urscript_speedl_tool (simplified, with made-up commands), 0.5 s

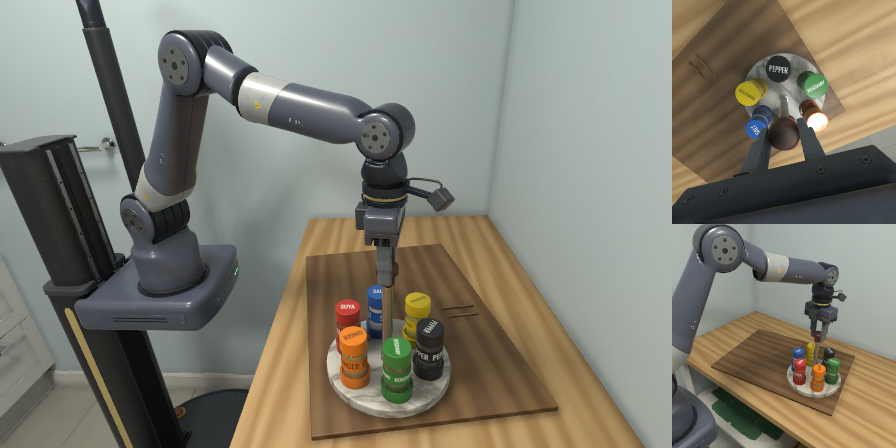R 63 335 523, 1 100 -1, -26 0 -96, 36. Base. Camera 556, -3 43 90, 100 6 0

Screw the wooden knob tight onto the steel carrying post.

speedl(in_tool([0.000, -0.001, 0.001, 0.00, 0.00, -1.76]), a=5)
rq_move(136)
set_base([0.000, 0.000, 0.000])
